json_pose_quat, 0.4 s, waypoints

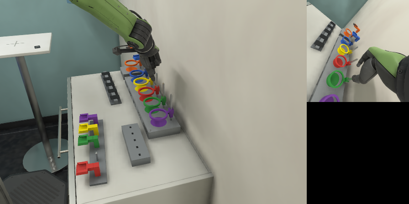R 378 -628 181, 18 -21 -96, 86 50 5, 20, tips 15 23 124, 15 71 126, 6 44 75, -10 41 66. Base. Camera -332 -1082 602, 71 45 -54, 54 -84 0
{"arm": {"position": [0.378, -0.628, 0.181], "rotation": [0.130, 0.498, 0.856, -0.047], "gripper": 0.020, "thumb": [0.015, 0.023, 0.124], "index": [0.015, 0.071, 0.126], "middle": [0.006, 0.044, 0.075], "ring": [-0.010, 0.041, 0.066]}, "base": [0.000, 0.000, 0.000]}

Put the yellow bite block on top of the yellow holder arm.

{"arm": {"rotation": [0.130, 0.498, 0.856, -0.048], "thumb": [0.015, 0.022, 0.124], "middle": [0.006, 0.044, 0.074], "ring": [-0.010, 0.040, 0.065]}, "base": [0.000, 0.000, -0.175]}
